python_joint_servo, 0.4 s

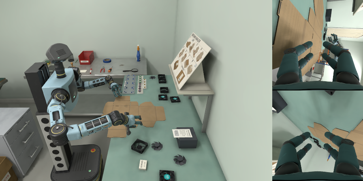R joints 53 76 -52 102 -77 45 23, 573 -293 910, 59 52 -62, -81 31 -51, 35, tips 19 -26 131, 19 26 131, -19 25 131, -19 -25 131. L joints -10 36 10 116 -77 65 -63, 447 185 863, 40 -88 -26, 11 -24 97, 25, tips 19 21 131, 19 -21 131, -19 -20 131, -19 21 131. Torso joints 588. Base. Camera 509 -1251 1698, 6 87 -49, 100 -8 -3
right.servo_j([0.923, 1.330, -0.916, 1.776, -1.346, 0.780, 0.395])
right.gripper.move(0.035)
right.move_thumb(0.019, -0.026, 0.131)
right.move_index(0.019, 0.026, 0.131)
right.move_middle(-0.019, 0.025, 0.131)
right.move_ring(-0.019, -0.025, 0.131)
left.servo_j([-0.174, 0.621, 0.179, 2.023, -1.350, 1.141, -1.108])
left.gripper.move(0.025)
left.move_thumb(0.019, 0.021, 0.131)
left.move_index(0.019, -0.021, 0.131)
left.move_middle(-0.019, -0.020, 0.131)
left.move_ring(-0.019, 0.021, 0.131)
torso.move(0.588)
base.move(0.000, 0.000, 0.000)

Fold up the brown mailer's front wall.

right.servo_j([0.916, 1.177, -0.908, 1.452, -0.863, 0.920, 0.498])
right.gripper.move(0.038)
right.move_thumb(0.019, -0.027, 0.131)
right.move_index(0.019, 0.028, 0.131)
right.move_middle(-0.019, 0.027, 0.131)
right.move_ring(-0.019, -0.027, 0.131)
left.servo_j([-0.533, 0.389, 0.354, 2.054, -1.131, 1.262, -1.510])
left.gripper.move(0.026)
left.move_middle(-0.019, -0.021, 0.131)
